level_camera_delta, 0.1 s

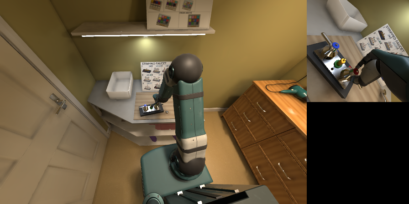R 31 712 551, 11 99 4, -36 0 93, 14, tips 15 26 124, 15 67 125, 6 43 74. Base. Head -12 52. Camera 821, 0 78 62, 100 0 0

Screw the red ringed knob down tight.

R498500499515462475499i500500500m500500500
